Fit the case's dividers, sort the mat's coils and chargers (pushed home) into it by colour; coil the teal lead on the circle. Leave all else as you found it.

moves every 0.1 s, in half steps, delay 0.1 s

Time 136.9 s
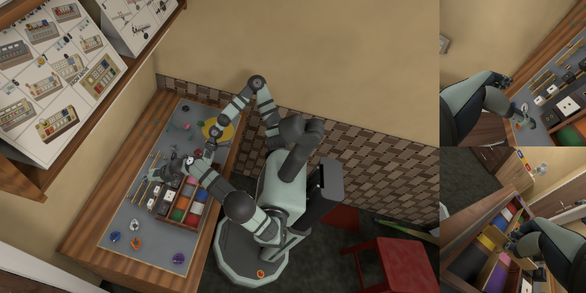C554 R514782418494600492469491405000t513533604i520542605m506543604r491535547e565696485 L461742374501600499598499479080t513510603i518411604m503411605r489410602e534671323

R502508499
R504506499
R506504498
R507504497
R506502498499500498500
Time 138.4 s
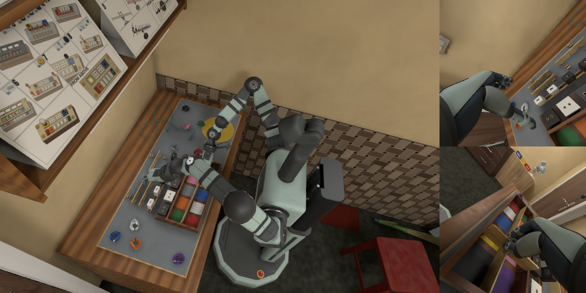C554 R514787419500600490468491406000t514533604i520543606m506543604r491536547e562699485 L461742374501600499598499479080t513510603i518411604m503411605r489410602e534671323

R501518497
R502526499
R504526499
R502524499
R502528499
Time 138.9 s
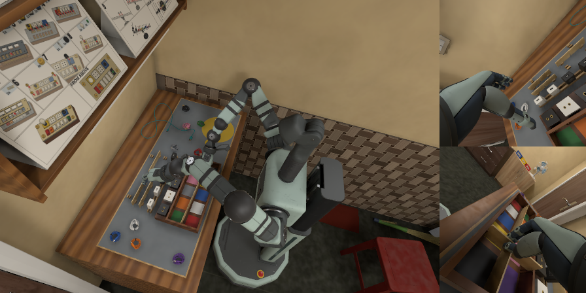C554 R514791418500599490469490406000t513533604i520542605m506543604r491536547e559701485 L462742374501600499598499479080t513510603i518411604m503411605r489410602e534671323

R502530499t504529484
R502524499
hold
hold
hold
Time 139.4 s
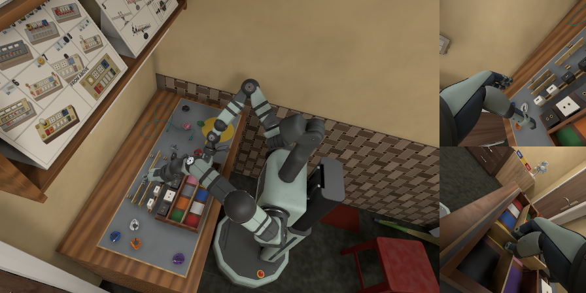C554 R514793418500599490469490406000t513533604i520542605m506543604r491536547e558702485 L462742375501600499598499479080t513510603i518411604m503411605r489410602e533671323

hold
R504504500
R504494500
R504494500
hold
R504502499
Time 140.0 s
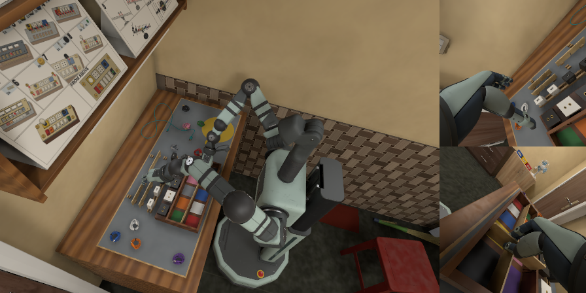C554 R514793418501600490469491406000t513533604i520542605m506543604r491536547e559702485 L461742374501600499598499479080t513510603i518411604m503411605r489410602e534671323

R504508499
R504512499
R504516500
R504520500
R504522500
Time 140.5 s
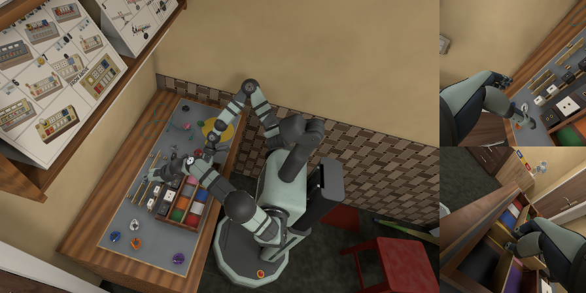C554 R514793418499599490469490406000t513533603i520542605m506543604r491536547e558702485 L462742374501600499598499479080t513510603i518411604m503411605r489410602e534671323

R504522500
hold
R504520500
hold
hold
hold
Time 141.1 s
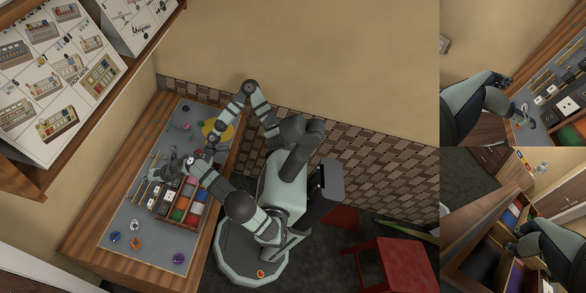C554 R514794418499599490469490406000t513533603i520542605m506543604r491536547e558703485 L462742374501600499598499479080t513510603i518411604m503411605r489410602e533671323

R504504500501500497500
R505494502500500496500
R504494500
hold
R504500500
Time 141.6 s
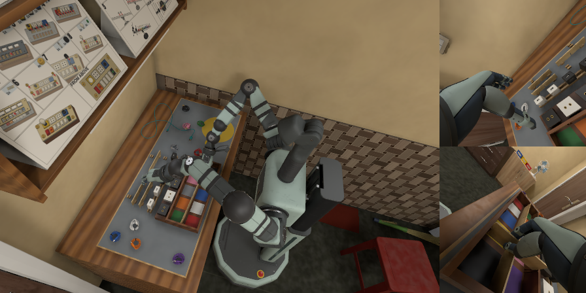C554 R514793418502599490468491406000t513534603i520543606m506543605r491536547e558702485 L461742374501600499598499479080t513510603i518411604m503411605r489410602e534671323

R504508500e495512504
R504512500
R504514500
R504518500
R504520500
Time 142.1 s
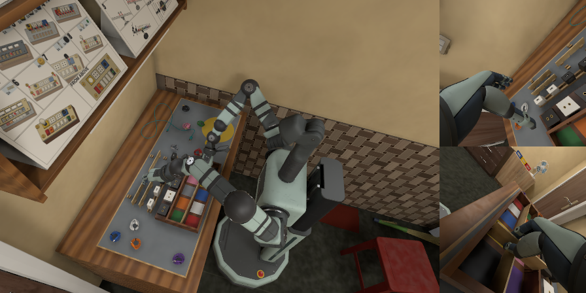C554 R514794418500599489468490406000t513534603i520542605m506543604r491536547e558703485 L462742374501600499598499479080t513510603i518411604m503411605r489410602e534670323

R505520502
R505522502
hold
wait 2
R505506502
R505494502502500495500
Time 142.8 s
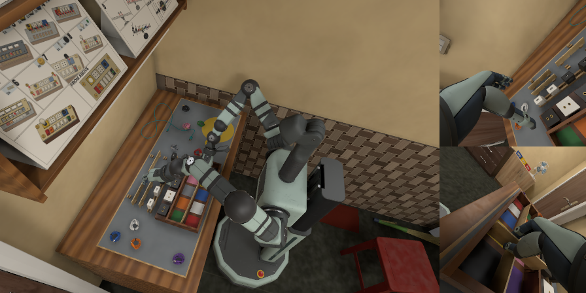C554 R514794418500599489469490406000t513534603i520542605m506543604r491537547e558703485 L462742374501600499598499479080t513510603i518411604m503411605r489410602e533671323

R505494502
hold
R505502502
R504508500
R504512500
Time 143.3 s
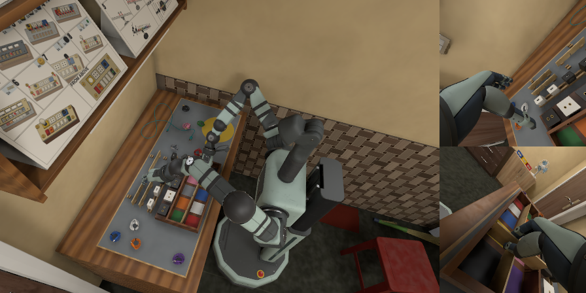C554 R514794419502599490469491406000t513534603i520543606m506544605r491537547e558703485 L461742374501600499598499479080t513510603i518411604m503411605r489410602e534671323

R505516502
R505520502
R505522502
hold
R505522502
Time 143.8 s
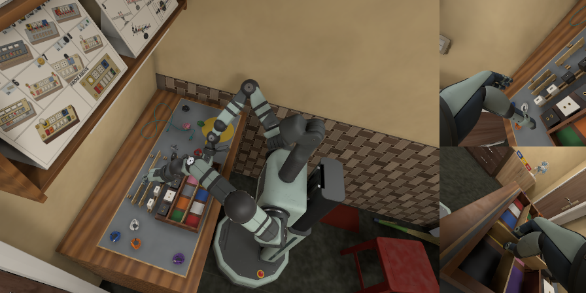C554 R514794418501599490469490405000t513534603i520542606m506543604r491537547e558703485 L462742374501600499598499479080t513510603i518411604m503411605r489410602e533671323

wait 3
R506508504
R506494504500500496500
R505494502
R505496502
R505500502
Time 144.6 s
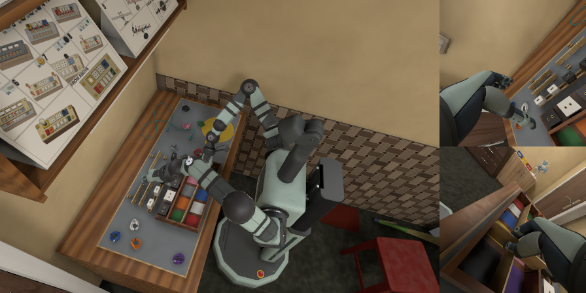C554 R514793419503599490469491405000t513534603i520543606m506544605r491537547e558702485 L461742374501600499598499479080t513510603i518411604m503411605r489410602e534671323

R504508500
R504512500
R505516502
R505520502
R505522502
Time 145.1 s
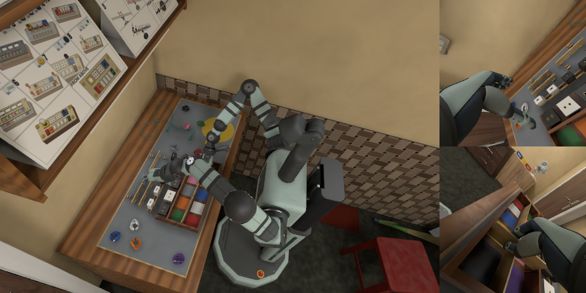C554 R515794419501599489469490405000t513534603i520543606m506544604r491537547e558703485 L462742374501600499598499479080t513510603i518411604m503411605r489410602e534670323

hold
R505522502
hold
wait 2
R506508504500502496500
R506494504
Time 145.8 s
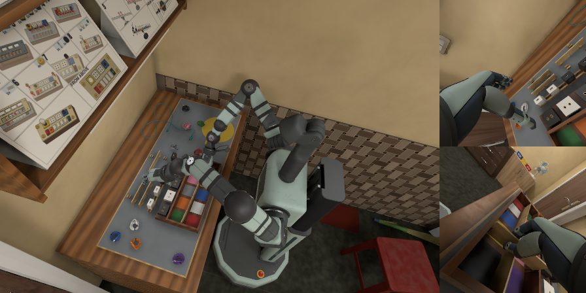C554 R515794419501599489469490405000t513534603i520543606m506543604r491537547e558703485 L462742374501600499598499479080t513510603i518411604m503411605r489410602e533671323

R505492502500500496500
R505496502
R505502502
R504508500
R504512500
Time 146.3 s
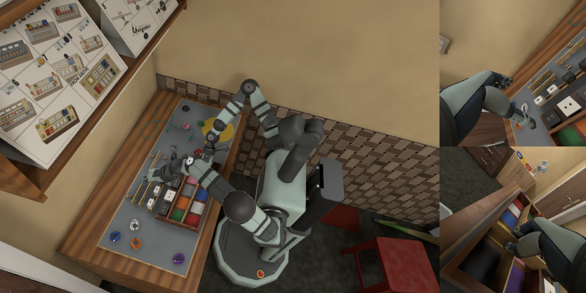C554 R515794419503599489469491406000t513534603i520543606m506544605r491537547e558703485 L461742374501600499598499479080t513510603i518411604m503411605r489410602e534671323

R505516502
R505520502
R505522502
hold
R505524502
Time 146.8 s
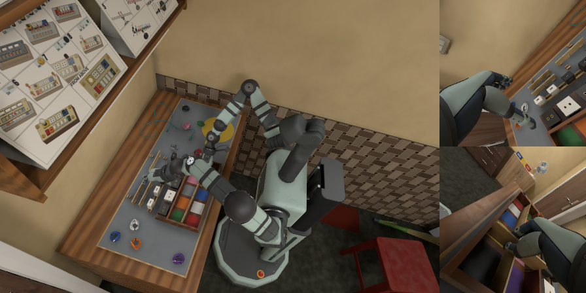C554 R515794419502599489469490405000t513534603i520543606m506543604r491537547e558703485 L462742374501600499598499479080t513510603i518411604m503411605r489410602e533671323

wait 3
R503510501t502515493i498491496m499493496
R501500497t499500500i500499500m500499500
R500498496t500499500i499500500m500501500
R501498497i499501500
Rt500501500i500503501m500501500r500500499
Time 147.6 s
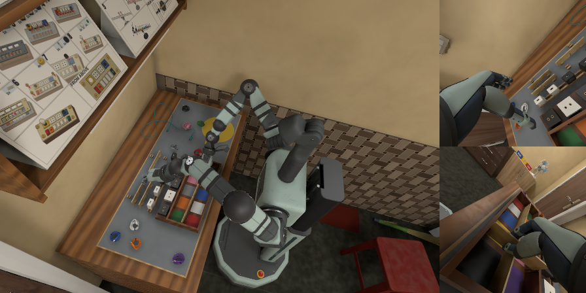C554 R514794419503599490469491405000t513531604i521543606m507544605r491537547e557702484 L461742374501600499598499479080t513510603i518411604m503411605r489410602e533671323

R502498499t500500499i500503500m500501500
R502488499505498502500t500497499i501507500m500505500r500501500
R501478497508494505500t500493500i500510500m500507500r500499504
R501478497508494505500t500494501m499507501r500499505
R502484499505496502500t500497501i500504500r500497506e503492497
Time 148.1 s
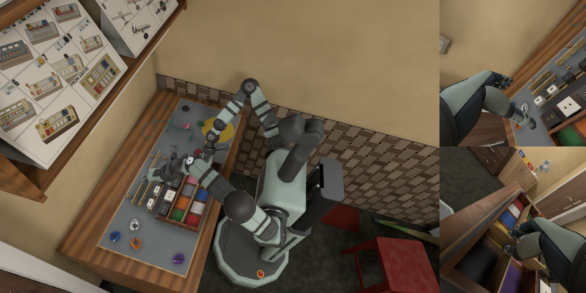C554 R514791419502600493471493405008t513528603i520549606m507549604r491537547e558700483 L461742375501600499598499479080t513510603i518411604m503411605r489410602e534671323

R502490499503498501500t500500501r500498505e502498499
R502494499t500501500e499498498
Rr500500502e497500497
hold
Rr500500501
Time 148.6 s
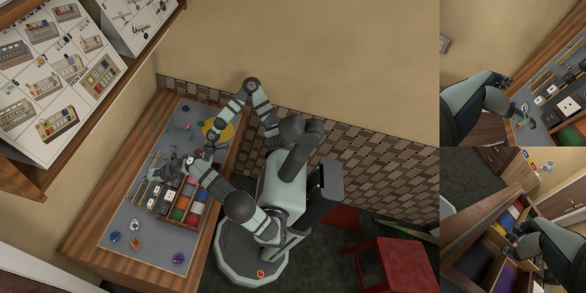C554 R514789419501600495472496404015t513525604i520553606m506553605r491534555e559698483 L461742374501600499598499479080t513510603i518411604m503411605r489410602e534671323

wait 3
Li501500500r500507501
Lm501500500r500532497
Li502500500m502500500r501553476
Lr502547460
Lr501524458
Lr501505475
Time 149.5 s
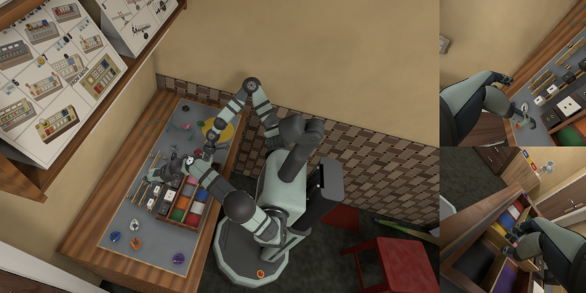C554 R514789419501600495472496404015t513526604i520553606m506553605r491534555e559698483 L461742374501600499598499479080t513510603i520411604m505411605r491462581e534671323

Lr501499491
Lr500499497
Rt500503500i500495499m500496500 L511508502t500497501i500506501m500503500
Rt500504500i500493499m500494500 L531524510500502500500t500493501i500510501m500507500r500500499
Rt500504500 L554540518500506500500t500490501i500512501m500510500
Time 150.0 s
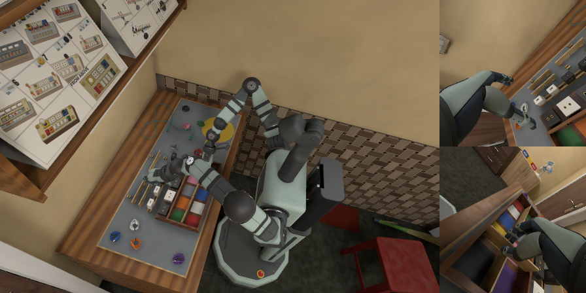C554 R514789419501600495472496404014t513526604i520552606m506552606r491534555e559698483 L462743375501600499598499479080t513510603i520413605m505411605r491466556e534671323

Rt500504500i499495500m500494500 L572554526501508502500t500489500i500511500m500511500
Rt500504500i500496500m500494499 L582564531501506502500t500490500i500510500m500511500
Rt500504500i500496500 L585568532500506500500t500489500i500510500m500511500
Rt500502500m500499500 L585568532502508499500t500489500i500511500m500511500
Rt501512496i498495498m499494497r500500499 L584568530502508499500t500488500i500511500m500511500
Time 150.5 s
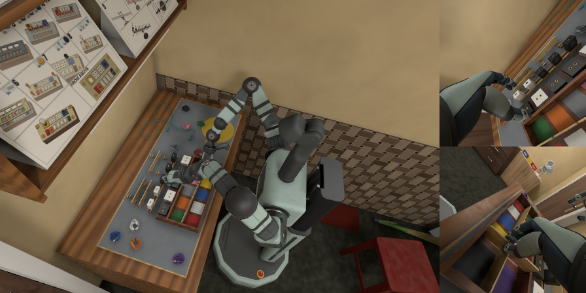C554 R514789419501600495472496404001t513531605i520544605m506544606r491534555e559698483 L481758382500600499596500474053t513495605i520430606m505427605r492466556e535670327

R502494499t503523489i496489495m498488493r500500497 L576570527500508500500t500489500i500511500m500511500
R503482501t504531482i496485492m498484490 L562572522500506500500t500490500i500506500m500511500
R501466502501500502500t504529483 L544566515t500490500i500506500m500505500
R503450501t505529484i497483492m497483490r500500498 L524556506502502499500t500497500m500505500
R509446518i498483491r500500498 L511542500t500496500m500504500
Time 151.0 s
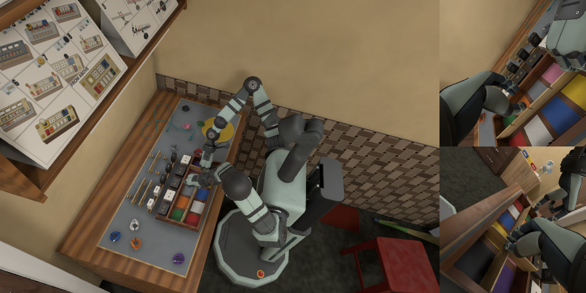C554 R514786419501600495472496404000t512534604i517544605m506544605r491534553e561696483 L499777390500600500595500468022t513479605i520444606m505443605r492466556e533674342

R518458547m498482489r500500498 L505530496t500496499i500503499m500503499
R525468576502500499500i496484492r500500498 L504520499t501486496i499507498m500507497r500500498
R530478596 L503510501t500499500i501500500m500501500r500501500
R532486601r500501498e573522534 L502504499t500496499i500502500m500502500r500500499
R532492601e566524528 Lt499506502i501497501m500497502r500500501
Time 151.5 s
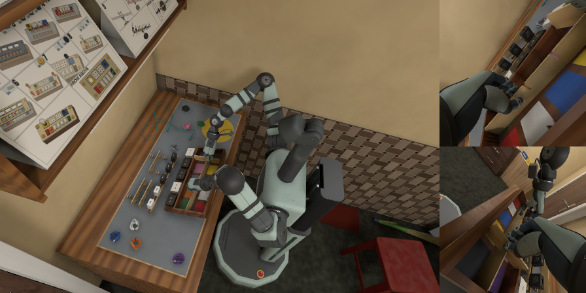C554 R519777435501600495472496404000t513534604i520543605m506544606r491534550e577694489 L500785390500600500595500468006t513469603i519450604m505449604r492466555e529678347

R527494588 Li500498500m500498501
R521494567r500501499
R515492539
R508494514
hold
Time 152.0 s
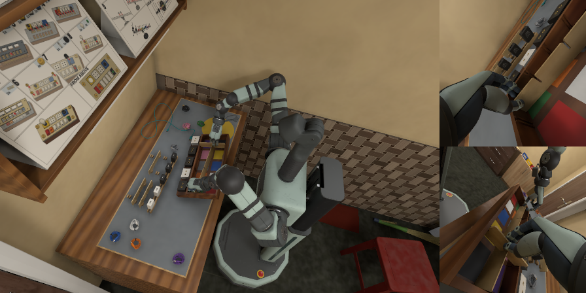C554 R525776455501600495473495404000t512534604i520542605m506544606r491535548e591699494 L500785390500600500595500468014t512474605i520447605m505447605r492466556e529678347

R502494499
R502494499503500501500
hold
hold
hold
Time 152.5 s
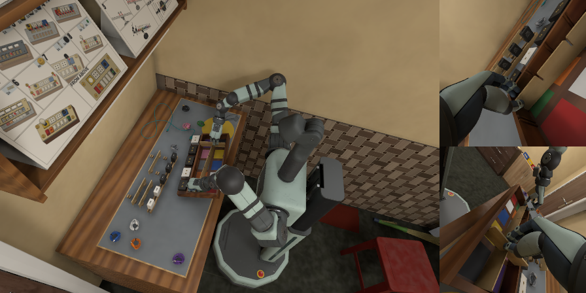C554 R525776456501600496473496404000t512534604i520542605m506544606r491536548e591698494 L500785390500600500595500468015t512474605i520447605m505447605r492466556e529678347

Ri496486493m497481487r500501499
L503498497
L505498496
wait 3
L501474497t500503500i500497500m500497500
L503450497500504500500t500507500i500493500m500494500e513476461
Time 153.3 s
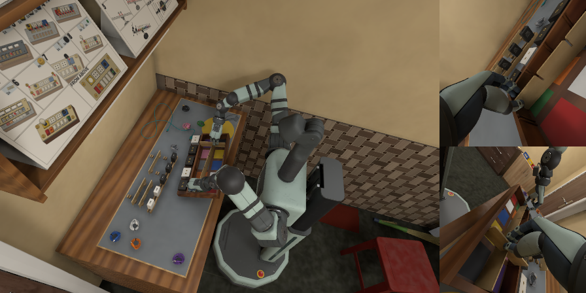C554 R525776456501600496473496404000t512534604i520542605m506544606r491537547e591698494 L500785390500600500595500468015t512474605i520447605m505447605r492466556e529678347

L510446492502520495500m500494500
L515454488503540492500
L514468486507554489500
L514480486508560486500
L516486485508562486500
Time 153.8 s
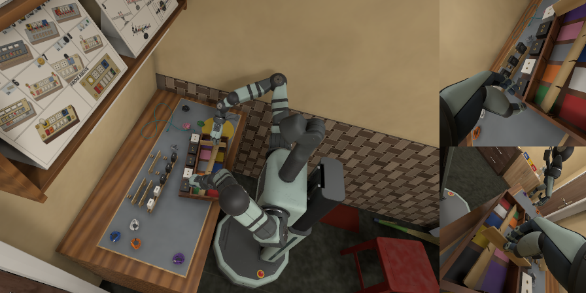C554 R525776456500600496473496404000t512533604i520542605m506544606r491537547e591698494 L503773388506600502583496444028t512481605i520440605m505440605r492466556e529674325

L517488487508564486500
L517488489508564486500
L519490488508564486500
L518490487508564488500
L517490487508562488500
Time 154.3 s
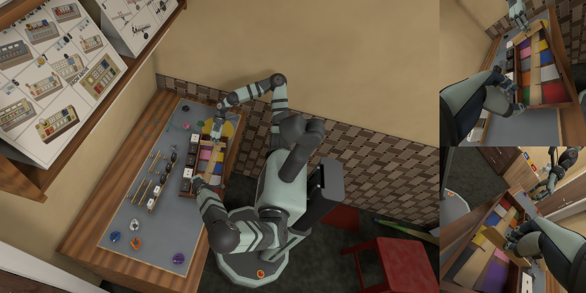C554 R525776456500600496473496404000t513533604i520542605m506543606r491537547e591698494 L508770385521598502536494407028t512481605i520440605m505440605r492466556e523683304

L519494488506560487500
L522500490506554487500
L517510494503534492500
L511518496501514497500
L507514497
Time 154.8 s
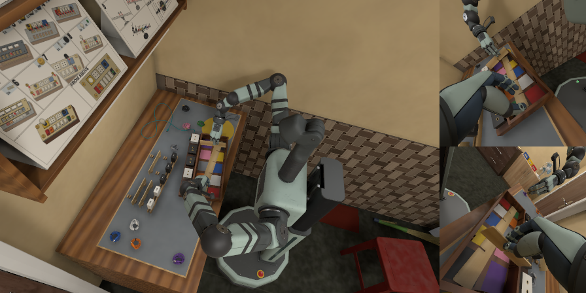C554 R525776456501600496473496404000t513533604i520542605m506544606r491537547e591698494 L513770383530595496486500401028t512481605i520440605m505440605r492466556e518689304

L506508498
Ri496487493m497481486
hold
hold
hold
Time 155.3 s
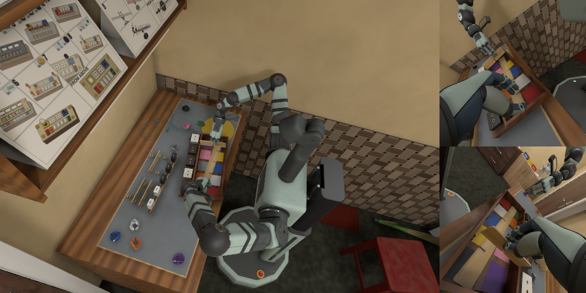C554 R525776456500600496473496404000t513533604i520542605m506543606r491537547e591698494 L514772382531595495485500401028t512481605i520440605m505440605r492466556e517689304

hold
R497480497500502500500
R491462493500508500500
R465468481503524501500 L501500497
R436488471505542502500
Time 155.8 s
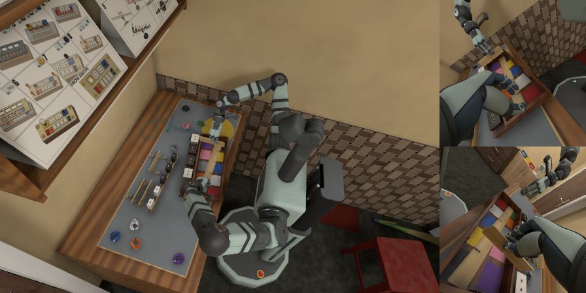C554 R523771455500600496468496405000t513533604i520543605m505543605r491537547e592697494 L514772383531595495485500401028t512481605i520440605m505440605r492466556e517689304

R414498464505556502500
R403498459503562503500
R403498459503564503500
R405498459504564505500
R405498459506566504500
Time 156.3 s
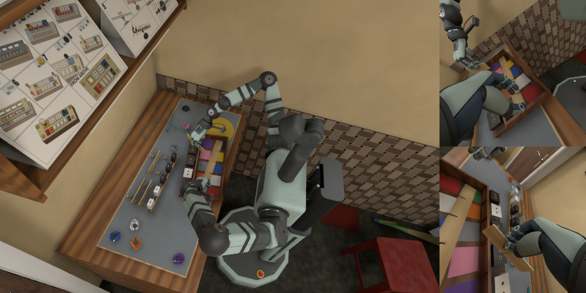C554 R498770446499600502424500436000t513533604i520543605m505543605r491537547e577692488 L514772382531595495485500401028t512481605i520440605m505440605r492466556e517689304

R406498461506566504500
R408500460504564505500e404484415
R406500461503564503500e403496402
R404500461505564502500
R402502460506564504500
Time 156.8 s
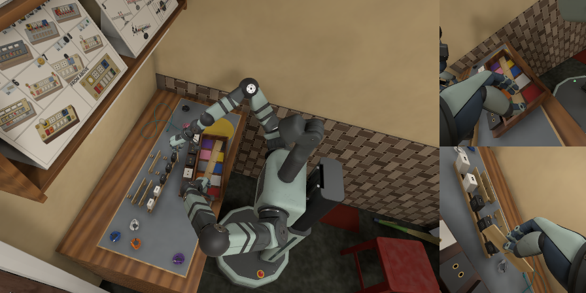C554 R472770436500600508400501492000t513533604i520543605m505543605r491537547e552686466 L514772382531595495485500401028t512481605i520440605m505440605r492466556e517689304

R406508461506562504500m498482488
R414518466505554502500
R446540476503534501500
R479562489503516501500
R496564501
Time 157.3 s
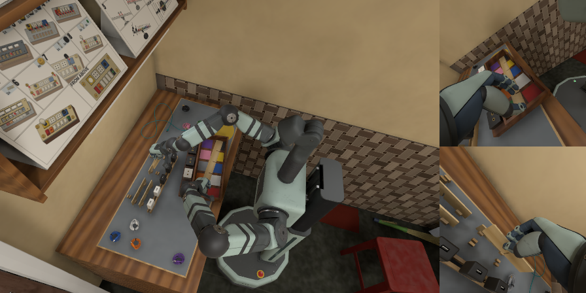C554 R451777427503599511407499536000t513533604i520543605m505543605r491537547e532697435 L514772382531595495485500401028t512481605i520440605m505440605r492466556e518689304

R502554506
R503540503
R503528501
R503516501
R503508501
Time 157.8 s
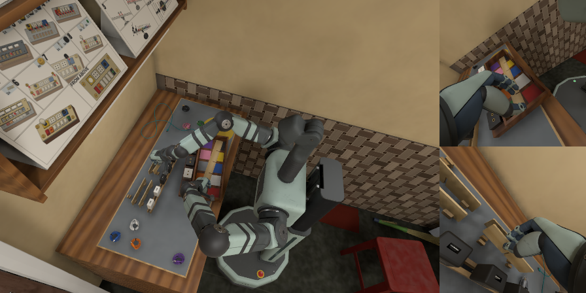C554 R450789428503599512407498537000t513533604i520543605m505543605r491537547e527705433 L514772382531595495485500401028t512481605i520440605m505440605r492466556e518689304

hold
hold
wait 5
R503498503
hold
hold
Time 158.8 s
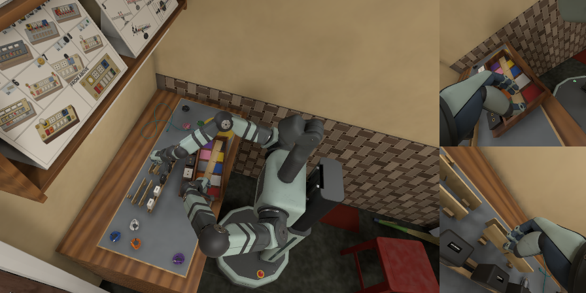C554 R450790428503599512407498537000t513533604i520543605m505543605r491537547e527706433 L514772382531595495485500401028t512481605i520440605m505440605r492466556e518689304

hold
R504500500499496503500m498483489
R506502500498490505500
R504506500496486506500
R505508502498490505500
R504510500499494503500
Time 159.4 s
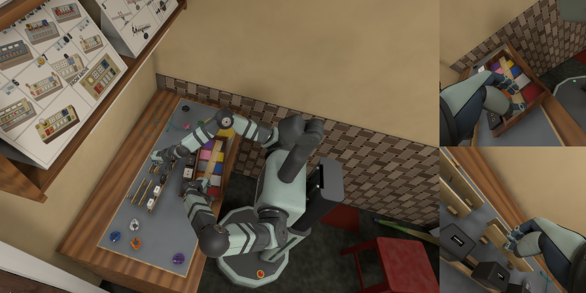C554 R451791428499599511405496531000t513533604i520543605m506543605r491537547e528705437 L514772382531595495485500401028t512481605i520440605m505440605r492466556e518689304

R503510501
R503512501498498501500
R502496499500500500500
hold
R501498497
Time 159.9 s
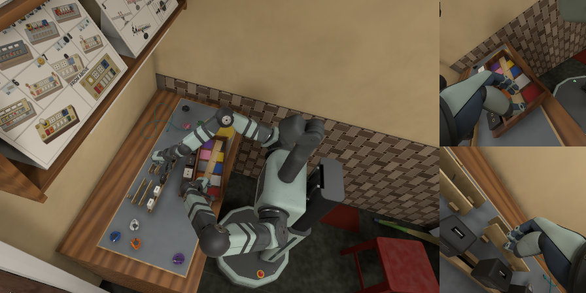C554 R451792429497599510404495528000t513533604i520543605m506543605r491537547e528705438 L514772382530595495485500401028t512481605i520440605m505440605r492466556e518689304

hold
hold
hold
R504500500503498501500
R506502500
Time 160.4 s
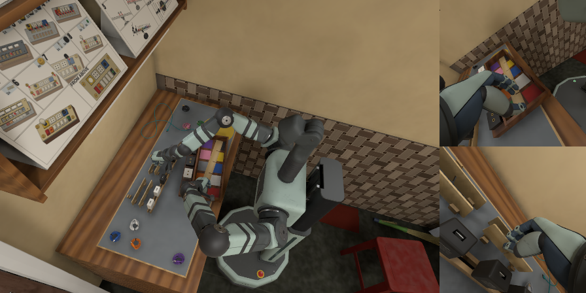C554 R451792428498599511404495529000t513533604i520543605m506543605r491537547e528705438 L514772382531595495485500401028t512481605i520440605m505440605r492466556e518689304

R506506498503498501500
R504510500
R504516500
R504520500
R504524500
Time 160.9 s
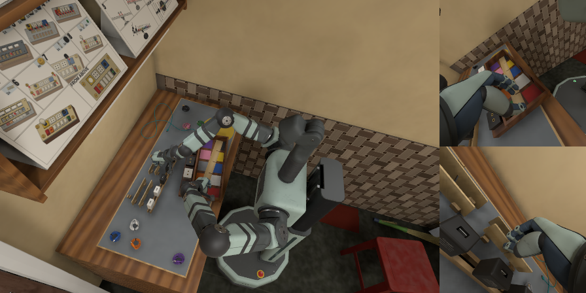C554 R451792428496599512404492527000t513533604i520543605m506543605r491537547e528705438 L514772382530595495485500401028t512481605i520440605m505440605r492466556e518689304

R503528501
Rt504530483i496485493m498485491
hold
hold
R506512500500498494500
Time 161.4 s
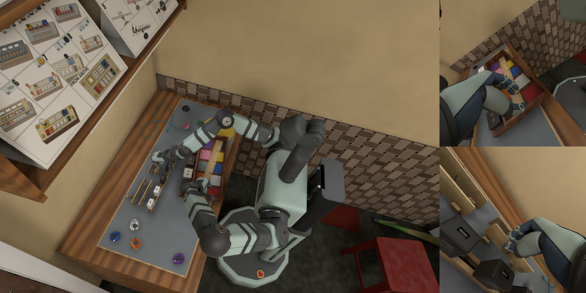C554 R451792428495599512404492527000t512533604i519543605m505542604r491537547e528706437 L514772382530595495485500401028t512481605i520440605m505440605r492466556e517689304

R506500500499496492500
R506496500
R509488501
R511490500500500500500
hold
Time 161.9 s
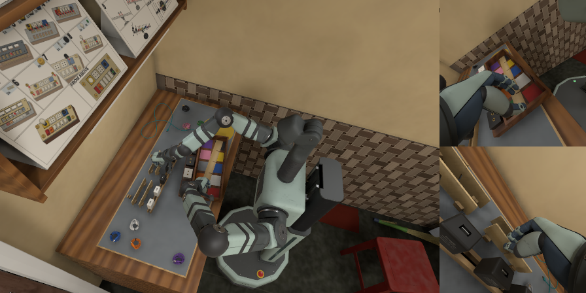C554 R452792428499599512403496525000t512534604i518543605m505543605r491537547e528704438 L514772382531595495485500401028t512481605i520440605m505440605r492466556e518689304

hold
hold
hold
hold
R504494499500498500500i497484492m498484489
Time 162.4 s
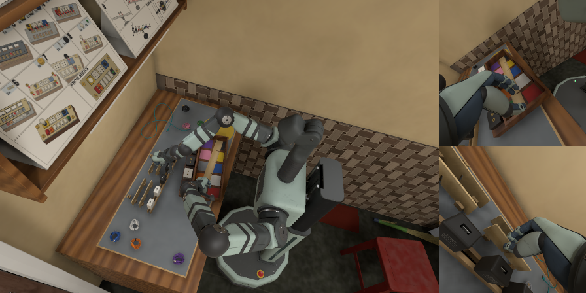C554 R452792428499599512403496525000t512534604i518543605m505543605r491537547e528704438 L514772382531595495485500401028t512481605i520440605m505440605r492466556e518689304

R504488499501498497500
R504486500501498497500
R504488500499498498500
R504492500499498498500
R504500499
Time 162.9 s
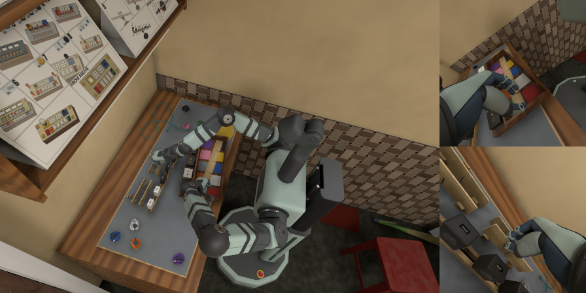C554 R453789428500599512403497524000t513533604i520543605m505543605r491537547e529702438 L514772382531595495485500401028t512481605i520440605m505440605r492466556e518689304

R502506499
R503510501
R503510501
R503508501
R503506501
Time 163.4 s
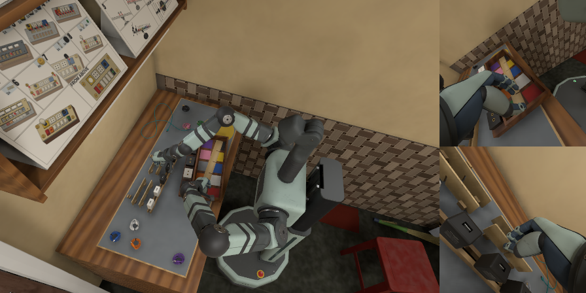C554 R453791427501599512403498523000t513533604i520543605m505543605r491537547e529703438 L514772382531595495485500401028t512481605i520440605m505440605r492466556e518689304

hold
hold
R502498499
R500496500502504506500
R500494500504506511500
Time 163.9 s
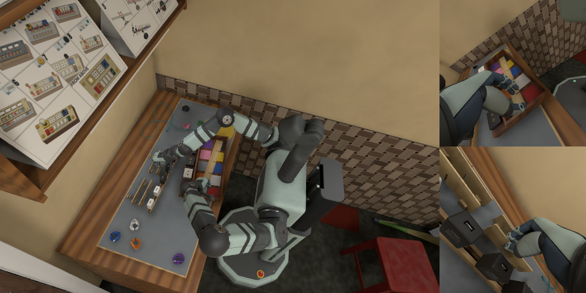C554 R453792428501599512403498523000t512533604i520543605m505543605r491537547e529704438 L514772382531595495485500401028t512481605i520440605m505440605r492466556e518689304

R501496502503504507500
R501500502
R503506501
R502508499
R503498501
